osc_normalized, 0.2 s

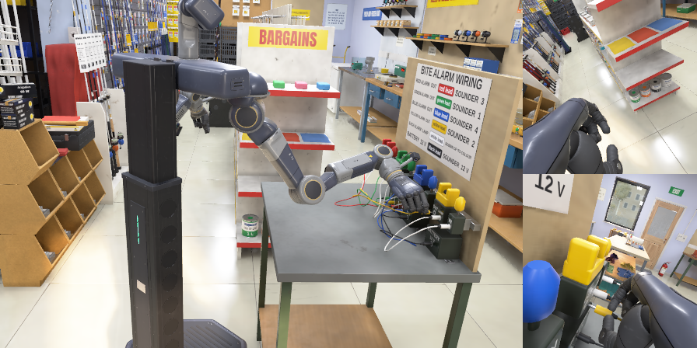R 414 -661 121, 5 -50 -86, -65 -67 35, 0, tips 18 35 106, 19 56 108, 7 45 62, -10 43 55, -22 42 50. L 426 340 183, 18 -18 -97, -71 -71 0, 8, tips 17 -30 106, 18 -64 108, 6 -44 74, -10 -40 66, -21 -39 59. Base. Camera -849 -1063 661, 72 61 -33, 66 -75 5

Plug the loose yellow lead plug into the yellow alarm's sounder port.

[0.020, -0.020, 0.001, 0.000, 0.000, 0.000, 1.00, 0.000, 0.000, 0.000, 0.000, 0.000, 0.000, 0.000, 0.000, 0.000, 0.000, 0.000, 0.000, 0.000, 0.000, 0.000, 0.000, 0.000, 0.000, 0.000, 0.000, 0.000, 0.83, 0.000, 0.000, 0.000, 0.000, 0.000, 0.000, 0.000, 0.000, 0.000, 0.000, 0.000, 0.000, 0.000, 0.000, 0.000, 0.000, 0.000, 0.000]
